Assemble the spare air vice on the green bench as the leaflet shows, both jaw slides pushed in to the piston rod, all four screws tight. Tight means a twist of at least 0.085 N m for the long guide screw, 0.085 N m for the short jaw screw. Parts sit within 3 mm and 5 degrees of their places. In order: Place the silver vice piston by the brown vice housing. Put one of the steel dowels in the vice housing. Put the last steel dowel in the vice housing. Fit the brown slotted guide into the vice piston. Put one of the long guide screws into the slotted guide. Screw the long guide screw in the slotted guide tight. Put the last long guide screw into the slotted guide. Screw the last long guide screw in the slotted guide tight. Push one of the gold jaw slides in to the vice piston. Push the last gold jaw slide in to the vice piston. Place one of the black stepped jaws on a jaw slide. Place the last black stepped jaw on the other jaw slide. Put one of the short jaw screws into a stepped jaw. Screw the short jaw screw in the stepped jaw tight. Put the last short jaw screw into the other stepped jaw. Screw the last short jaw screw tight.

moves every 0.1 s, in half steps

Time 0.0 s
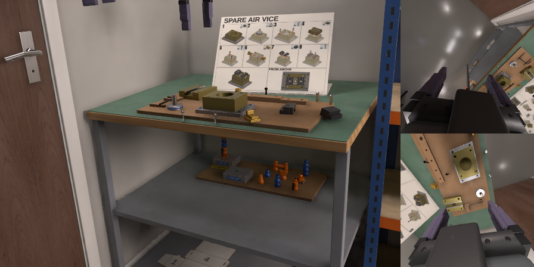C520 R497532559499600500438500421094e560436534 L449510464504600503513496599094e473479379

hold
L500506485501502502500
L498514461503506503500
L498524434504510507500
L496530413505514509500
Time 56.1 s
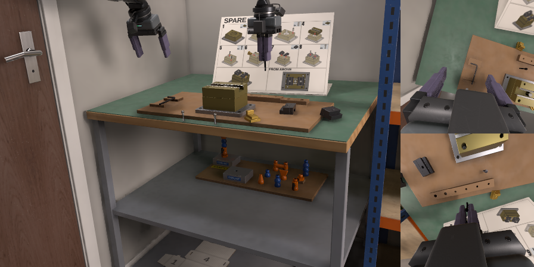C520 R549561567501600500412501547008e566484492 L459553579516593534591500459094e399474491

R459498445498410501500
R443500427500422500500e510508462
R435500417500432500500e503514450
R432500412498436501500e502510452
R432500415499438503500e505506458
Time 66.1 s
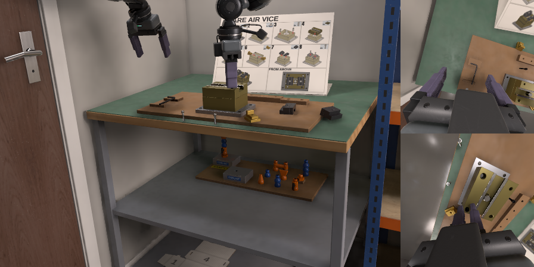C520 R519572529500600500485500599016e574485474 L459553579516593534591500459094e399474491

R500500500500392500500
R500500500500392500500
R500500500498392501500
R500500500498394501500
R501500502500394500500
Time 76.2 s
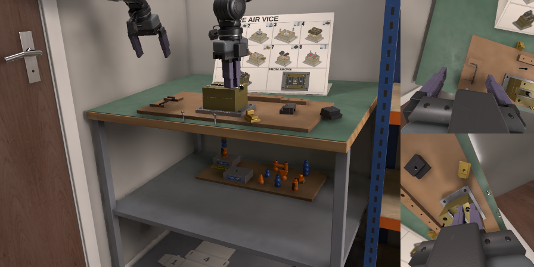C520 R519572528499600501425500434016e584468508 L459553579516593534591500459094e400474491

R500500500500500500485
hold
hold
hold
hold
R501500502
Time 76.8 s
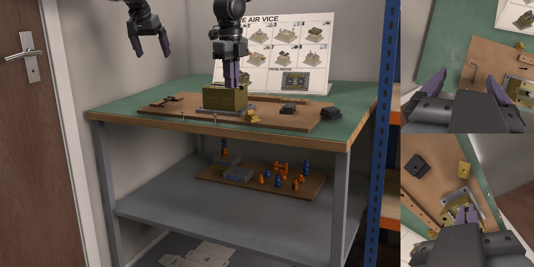C520 R519572528499600500425500434009e584468508 L459553579516593534591500459094e399474491

R501500502500508500500
R501500502500546500500
R501500502500588500500
R501500502500606500500
R501500502500608500500
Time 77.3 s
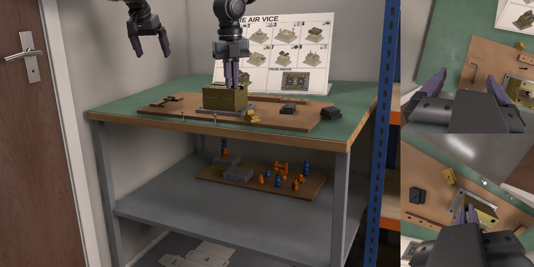C520 R519572528499600500400500494009e584473499 L459553579516593534591500459094e399474491

R501500502500608500500
R501500502498608501500
R501500502498608501500
R501500502499608498500
R501500502499608498500
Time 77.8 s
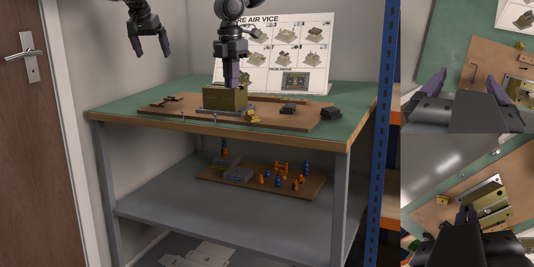C520 R519572528500600500443500582009e579481484 L459553579516593534591500459094e400474491

R501500502500608500500
R500500500500610500500
R500500500500608500500
R500500500500606500500
R500500500498608501500
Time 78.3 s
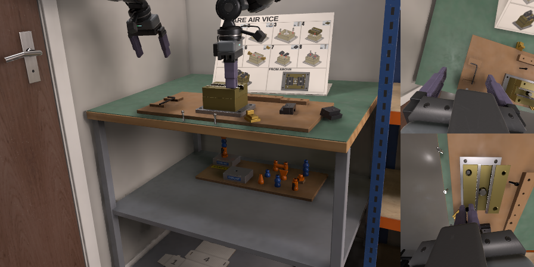C520 R519572529499600500532500595009e570487467 L459553579516593534591500459094e400474491

R500500500498608501500
R500500500497608499500
R500500500497608499500
R500500500500608500500
R500502500500608500500
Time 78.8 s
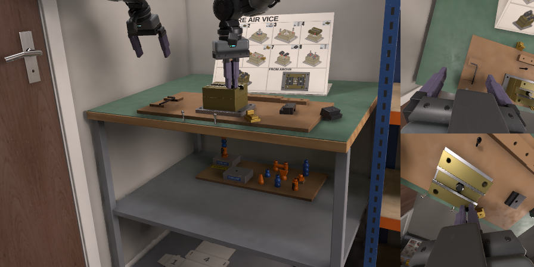C520 R519572529499600500600501509009e558490454 L459553579515593534591500459094e400474491

R500502500498608501500
R500502500498608501500
R500502500500608500500
R500502500500608500500
R500502500500608500500
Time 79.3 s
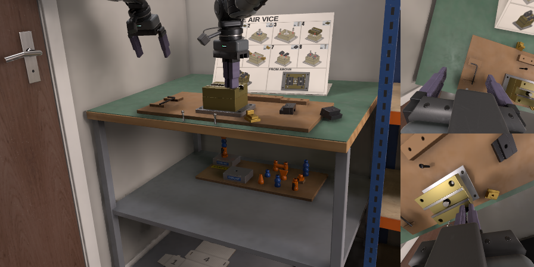C520 R519572529499600500558501419009e548490447 L459553579515593534591500459094e400474491

R500502500500606500500e468500493
R500502500498606501500
R500502500498608501500
R500502500499608498500
R500502500499608498500e457500506
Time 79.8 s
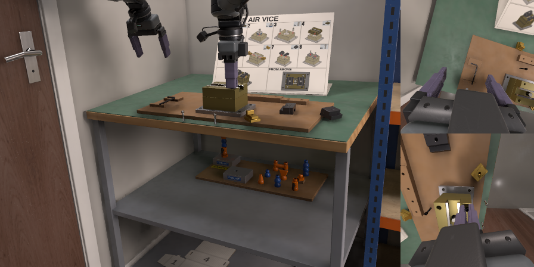C520 R519572529500600500460500408009e537489446 L459553579515593534591500459094e400474491

R500502500500608500500
R500502500500608500500
R500500500498606501500e435490515
R500500500498606501500
R500500500500600500500
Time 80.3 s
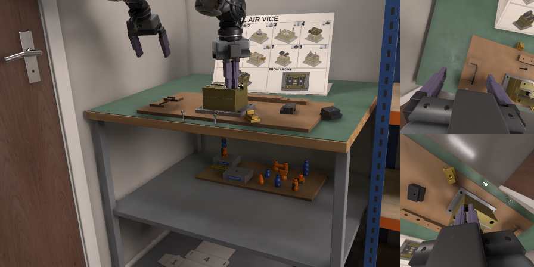C520 R519572529499600500401499487009e520487449 L459553579515593534591500459094e400474491

R500500500499562498500e455490515
R500500500499520498500
R500500500500502500500
hold
hold
R500500500500498500510
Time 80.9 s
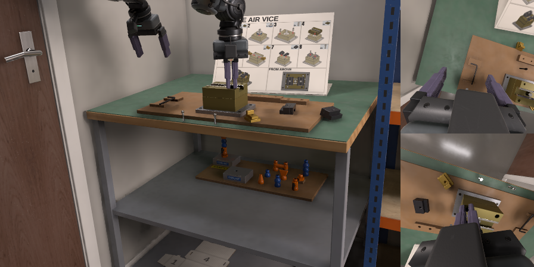C520 R519572529500600500400500506009e514486451 L459553579516593534591500459094e400474491

R500500500500498500507
hold
hold
R499500503500490500500
R499500503500452500500
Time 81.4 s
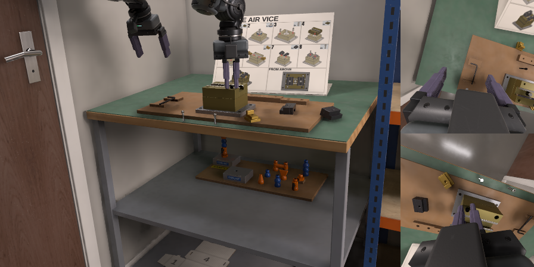C520 R519573529500600500400500498016e515486451 L459553579515593534591500459094e399474491

R501500502500412500500e566516482
R503500501503394501500
R500500500501392502500
R497498502501390502500
R499500503501390502500e561506490
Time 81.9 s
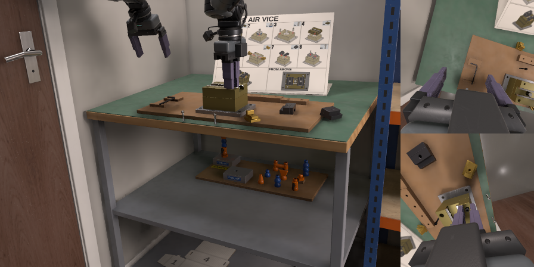C520 R519573529500600500448500415016e532489447 L459553579516593534591500459094e399474491

R500500500501392502500
R502500499501392502500
R498500501501392502500
R500500500501392502500
R500498500501392502500
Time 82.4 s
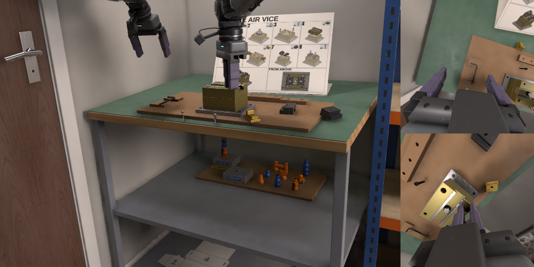C520 R519573529499600500547500412016e545490446 L459553579516593534591500459094e399474491

R500500500500392500500
R500500500500394500500
R500500500501392502500
R500500500501392502500e533500525
R500500500500392500500
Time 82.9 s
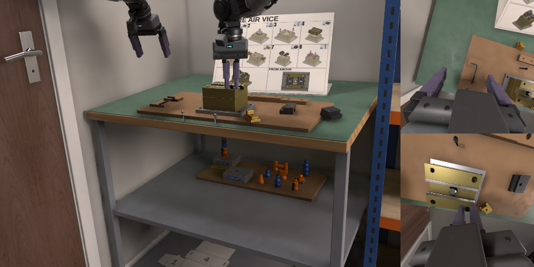C520 R519573528500600500600500496016e555490451 L459553579516593534591500459094e399474491

R499500503500394500500
R498500501498394501500
R500500500498392501500
R500500500501392502500
R500500500500392500500
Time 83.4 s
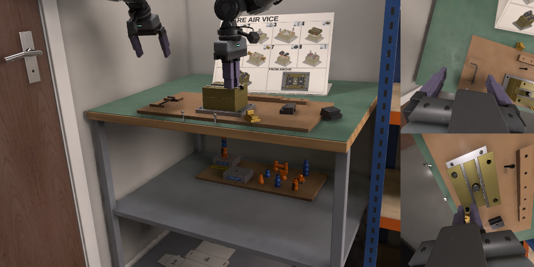C520 R519573528500600500555500584016e565489462 L459553579516593534591500459094e399474491

R500500500500392500500e544486563
R499500503500392500500
R503500501500394500500
R502500499498394501500
R500500500498392501500
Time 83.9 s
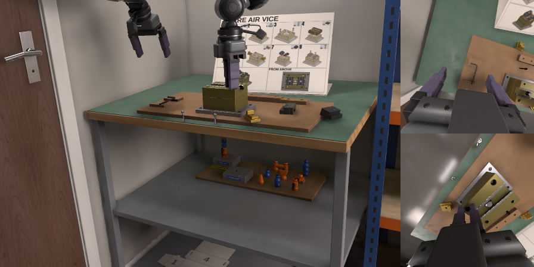C520 R519573529500600500456500590016e577484479 L459553579516593534591500459094e399474491

R498500501500392500500
R500500500500392500500
R500500500501392502500
R498500501501392502500
R498500501500392500500
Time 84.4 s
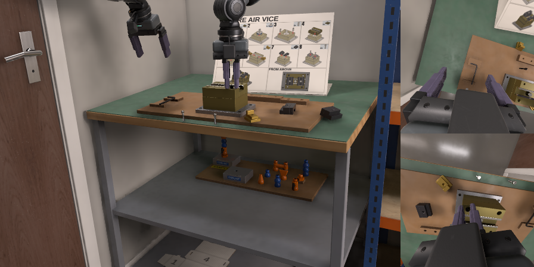C520 R519573529500600501400500507016e583476495 L459553579516593534591500459094e399474491

R500500500500392500500
R500500500500392500500
R500498500500400500500
R500498500500438500500
hold
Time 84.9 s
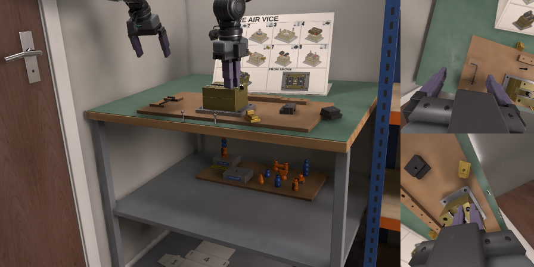C520 R519572529500600501425500434016e584467509 L459553579516593534591500459094e399474491

hold
R500500500500500500500
hold
R501500502500500500484
hold
hold
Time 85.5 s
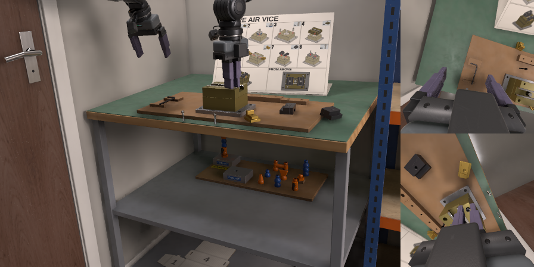C520 R519573529500600500425500434016e584467509 L459553579516593534591500459094e399474491

hold
hold
hold
R501502502500508500500
R501500502500546500500
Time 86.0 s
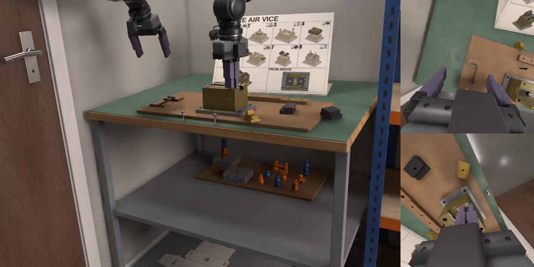C520 R519572528499600500421500439008e584468508 L459553579516593534591500459094e399474491

R501500502500588500500
R501500502500606500500
R501502502500608500500
R501502502500608500500
R501500502500610500500
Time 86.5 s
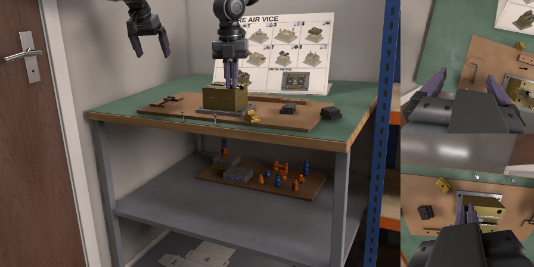C520 R519572528500600500406500534008e583476494 L459553579516593534591500459094e399474491

R501502502500610500500
R501502502500608500500
R501500502498608501500
R500500500498608501500
R500500500500608500500
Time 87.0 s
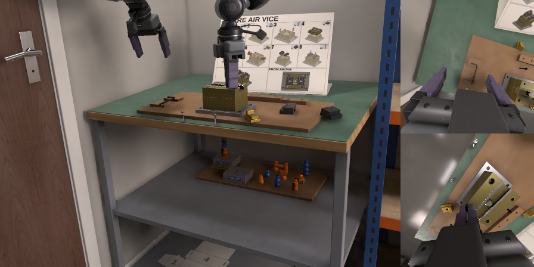C520 R519572529499600500471500596008e576484478 L459553579516593534591500459094e399474491

R500502500499608498500
R500502500499610498500
R500500500500608500500
R500500500498608501500
R500500500498608501500
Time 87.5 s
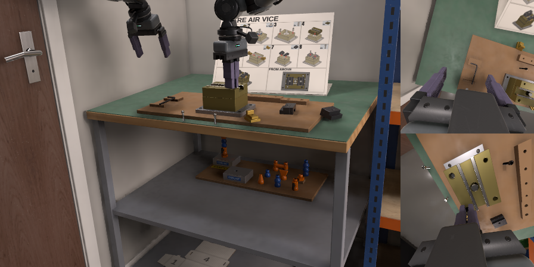C520 R519573529500600500575501566008e565489462 L459553579516593534591500459094e400474491

R500502500500608500500
R500502500500608500500
R500502500498608501500
R500502500498608501500
R500502500498608501500
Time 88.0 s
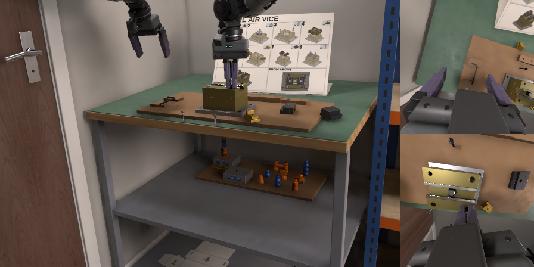C520 R519573529499600500598501479008e554490451 L459553579515593534591500459094e399474491

R500502500500608500500
R500502500500610500500
R500502500500610500500
R500502500500610500500
R500502500500610500500
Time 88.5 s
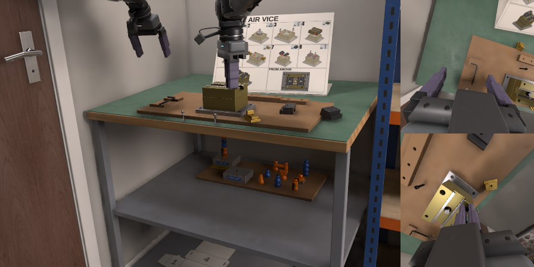C520 R520573529499600500522500402009e544490446 L459553579516593534591500459094e399474491

R497502499500610500500e464498498
R497502499499608498500
R498502501499606498500
R497502502500610500500
R497502502500610500500
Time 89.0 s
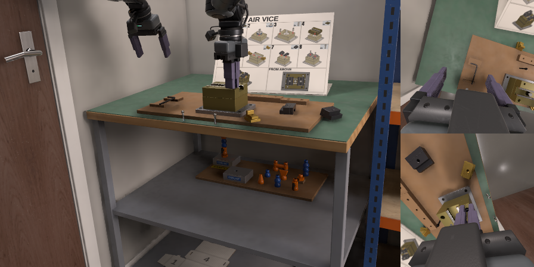C520 R519573528499600500427500432009e532489446 L459553579516593534591500459094e400474491

R497502502499608498500e436494514
R499502503499608498500
R499502503500600500500
R499502503500564500500e453488514
hold
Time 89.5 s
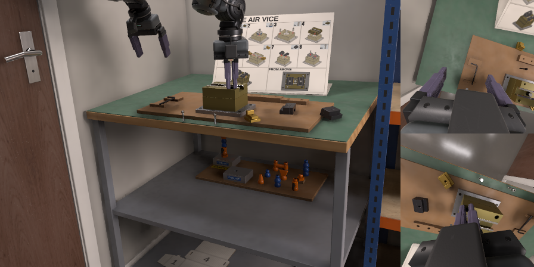C520 R519573528499600500400499504008e515486450 L459553580515593534591500459094e399474491

R500502500500504500500
hold
R500500500
hold
hold
hold
R500500500500498500518
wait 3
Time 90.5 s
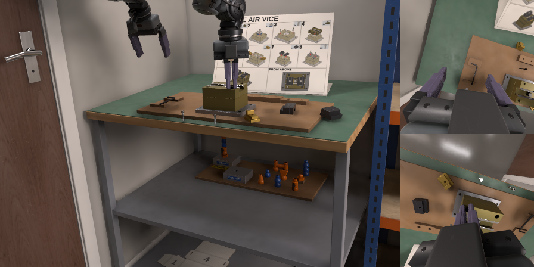C520 R519573528499600500400499505008e515486450 L459553580516593534591500459094e399474491

hold
hold
hold
R500480504500494500500
R500460507500484500500
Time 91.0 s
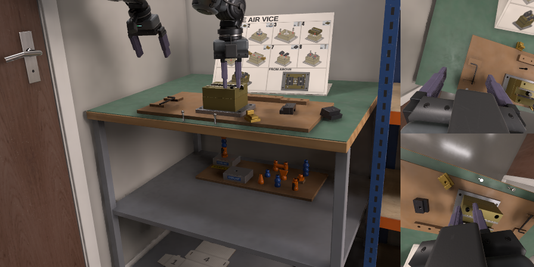C520 R519572528499600500400499504026e516486450 L459553579516593534591500459094e399474491

R503466517502456499500
R503484526502426499500
R504496527500410500500e568516513
R504500527500406500500
R506500529500406500500
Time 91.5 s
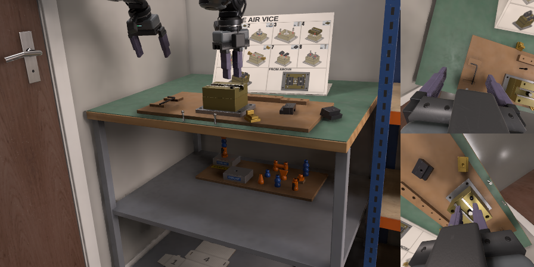C520 R520566534500600500420500441026e533491453 L459553579516593534591500459094e399474491

R504500530501406502500
R504502530501406502500
R503502529500406500500
R503502529500406500500
R503502529501408502500
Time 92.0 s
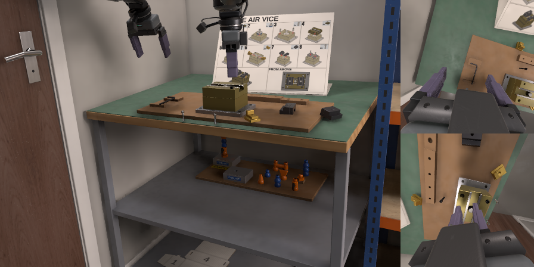C520 R521567543500600500497500400026e540492458 L459553579516593534591500459094e399474491

R504502527501408502500
R504500530500406500500
R504500530500406500500
R504500530499408503500
R504502527498408501500
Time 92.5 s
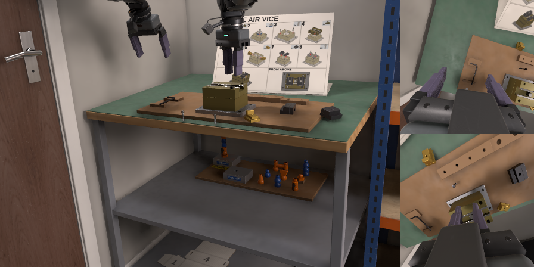C520 R522567551500600500576500435026e542492465 L459553579516593534591500459094e399474491

R504502527500406500500
R506502529501408502500
R504502527501408502500e519496544
R503504529500408500500e524494549
R504508527500410500500e522492550
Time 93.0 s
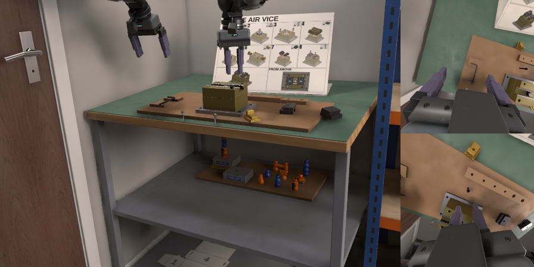C520 R524568558500600500598500518026e548491476 L459553579516593534591500459094e399474491

R502518527500416500500
R502530524500422500500
R505538516500446500500
R502542508498474501500
R501530502
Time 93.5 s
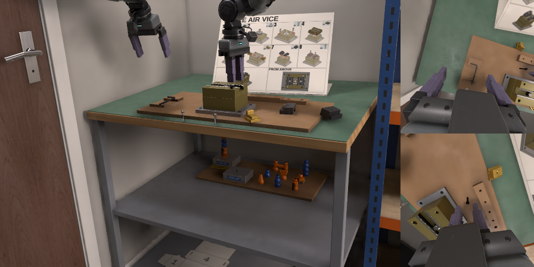C520 R525575563501600500572500569026e554488489 L459553579516593534591500459094e399474491

hold
R500502500
hold
hold
R502510499503500501500
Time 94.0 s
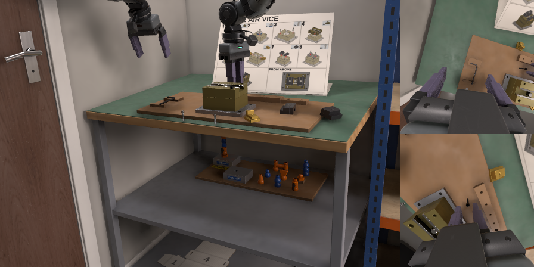C520 R525578564500600499571501570026e554488490 L459553579515593534591500459094e399474491

R502524499
R503530498
R501526502
R500516500
hold
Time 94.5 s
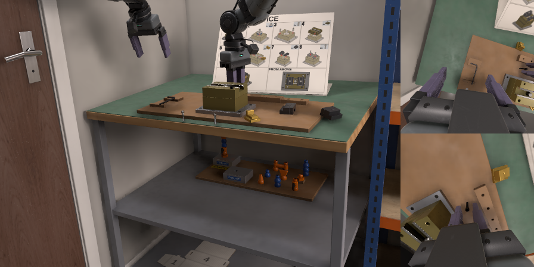C520 R525584563500600500571500570026e554487492 L459553579516593534591500459094e399474491

hold
R500500500500500500474
hold
hold
hold
hold
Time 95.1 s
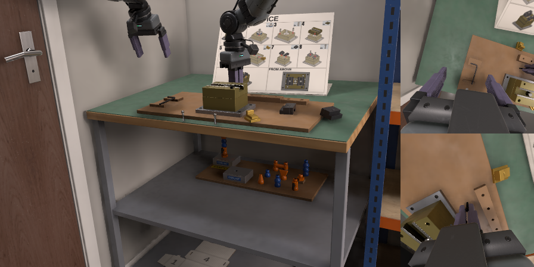C520 R525584563500600500571500570009e554487492 L459553579516593534591500459094e399474491

hold
R500498500
R500480500
R499458498500498500500
R499440498500488500500
R496432498500472500500
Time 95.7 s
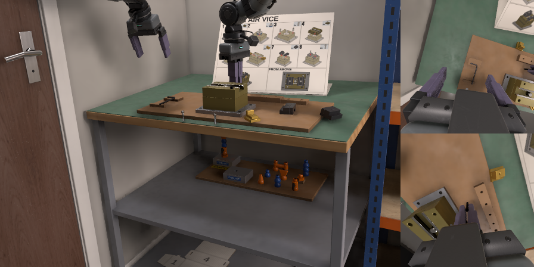C520 R525576563500600501568500573009e555488488 L459553579516593534591500459094e400474491

R491442496500448500500
R489458493500426500500
R488474491499416498500
R488482491499410498500
R485488490498408501500
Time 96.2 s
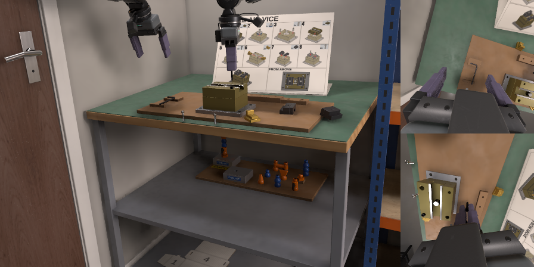C520 R522565561500600501507499600009e558487491 L459553579516593534591500459094e400474491

R485490490498408501500
R485490490498408501500
R485488490500408500500
R487488489500408500500
R487490489498408501500
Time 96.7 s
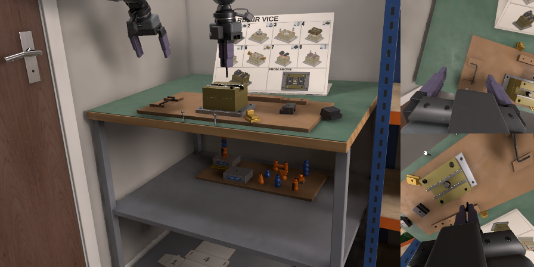C520 R517562558500600501427499568009e565482500 L459553579516593534591500459094e399474491

R485490490498410501500
R485488490500410500500
R487488489500408500500
R487490489500408500500e508482525
R486490492500412500500e504484523
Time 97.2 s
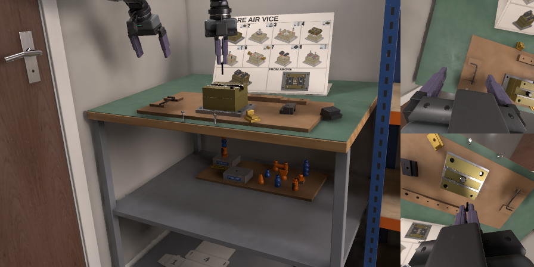C520 R514559556500600500401500488009e569476508 L459553579516593534591500459094e399474491

R486494492498416501500
R489498493498420501500
R489504493500428500500
R491516493500448500500
R495528496500466500500
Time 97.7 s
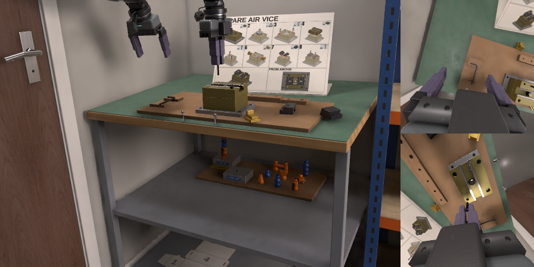C520 R511560553501600499431500427009e570472514 L459553579515593534591500459094e400474491

R497522499500484500500
hold
R500500500
hold
hold
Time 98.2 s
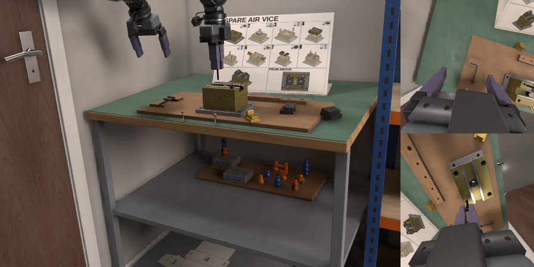C520 R510563553501600499437500423009e569472514 L459553579516593534591500459094e400474491

R501504502
R501508502501500502500
R501510502
R502510499
R500510500
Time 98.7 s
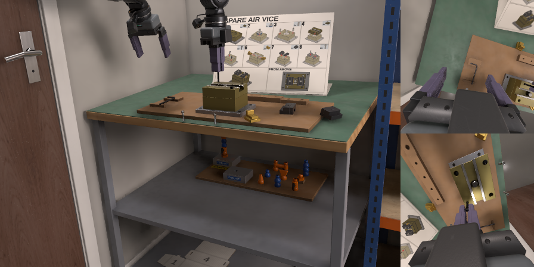C520 R511565553500600500437500423009e569472514 L459553579516593534591500459094e399474491

R500510500
R500510500
R500510500
R500510500
R500510500
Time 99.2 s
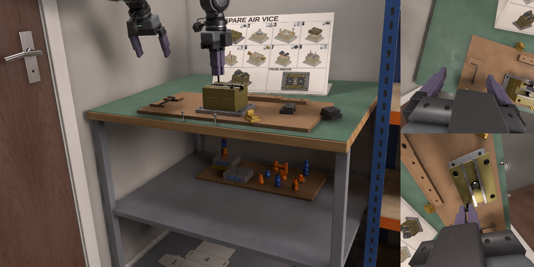C520 R511568553500600500437500423009e568472513 L459553579516593534591500459094e399474491

R499510498
R499510498
R500510500
R501510502
R500510500
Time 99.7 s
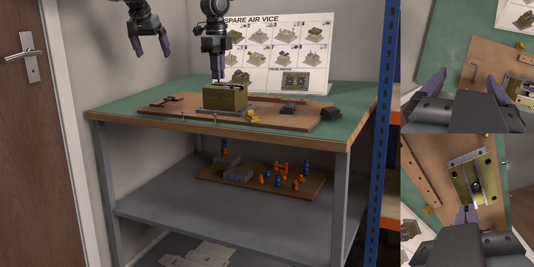C520 R511570553500600500437500423009e568473513 L459553579516593534591500459094e400474491

R500510500
R500508500
hold
hold
R501502502500546500500
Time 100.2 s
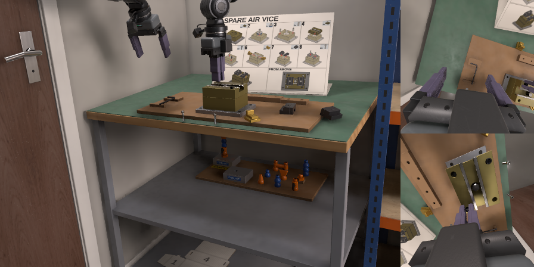C520 R510572553500600500437500423008e567473513 L459553579516593534591500459094e400474491

R501502502500592500500e487532459
R501502502500608500500
R500502500500610500500
R500502500500610500500
R500502500500612500500
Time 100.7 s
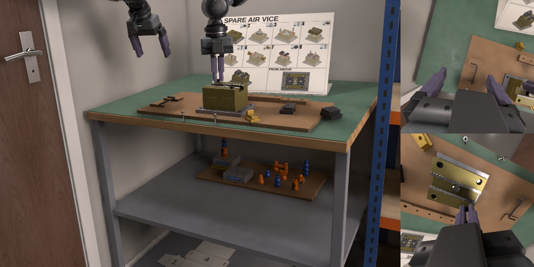C520 R510572553500600500400500496008e563481501 L459553579516593534591500459094e400474491

R500502500500612500500e470532445
R500502500500610500500
R500502500500610500500
R500502500500612500500
R500502500500612500500
